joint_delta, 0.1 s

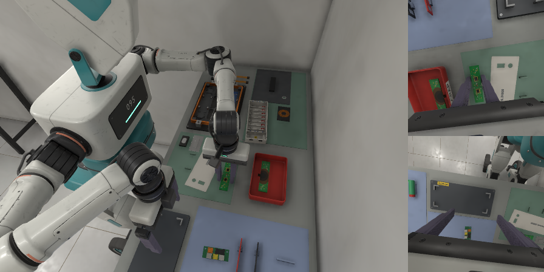R joints 133 63 -112 124 -65 93 -123, 342 -261 907, 1 1 -100, -3 100 1, 128. L joints 95 5 -90 81 -85 91 -13, 450 -41 814, 0 0 -100, -100 -2 0, 32. Torso joints 209. Base. Camera 545 -469 1519, -23 62 -75, 96 28 -6

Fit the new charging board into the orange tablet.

R500500500499500500500500 L499501499501499498501468 B500500500
